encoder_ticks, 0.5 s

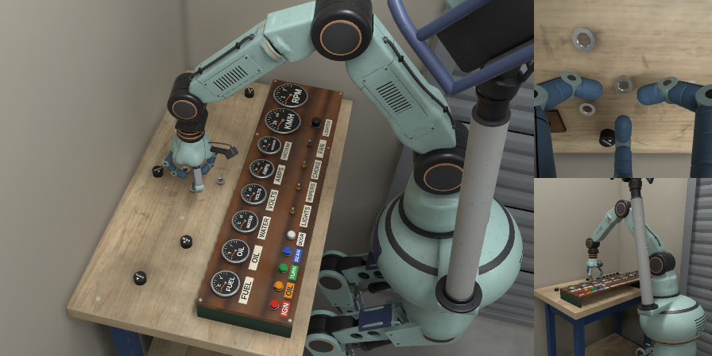R joints -5 24 99 -1 46 -54, 482 47 37, 0 0 -100, 50 87 0, 36, tips 0 -31 135, 20 12 132, -21 12 131. Torso joints 172. Camera 172 896 1084, 11 -65 -75, -97 -22 5
1986,2326,3169,2031,2575,1437,36,0,-31,135,20,12,132,-21,12,131,172

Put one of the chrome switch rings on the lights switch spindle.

1987,2337,3175,2032,2555,1436,37,0,-26,133,22,14,133,-23,14,132,172
